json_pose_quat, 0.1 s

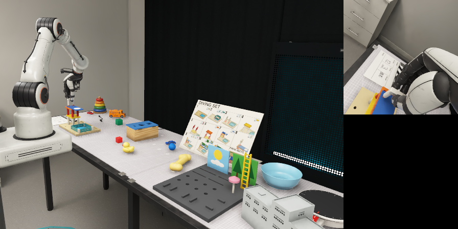R 469 547 202, 0 3 -100, 3 100 3, 7, tips 21 52 176, 34 80 178, 8 81 178, -15 61 79, -31 59 72. Base. Camera -312 -1273 587, 67 70 -25, 73 -68 3
{"arm": {"position": [0.469, 0.547, 0.202], "rotation": [0.001, 0.017, 1.000, 0.014], "gripper": 0.007, "thumb": [0.021, 0.052, 0.176], "index": [0.034, 0.080, 0.178], "middle": [0.008, 0.081, 0.178], "ring": [-0.015, 0.061, 0.079], "little": [-0.031, 0.059, 0.072]}, "base": [0.000, 0.000, 0.000]}

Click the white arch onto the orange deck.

{"arm": {"position": [0.468, 0.547, 0.198], "gripper": 0.000, "thumb": [0.023, 0.075, 0.168], "index": [0.031, 0.067, 0.174], "middle": [0.008, 0.070, 0.172], "ring": [-0.014, 0.061, 0.079], "little": [-0.030, 0.059, 0.073]}}
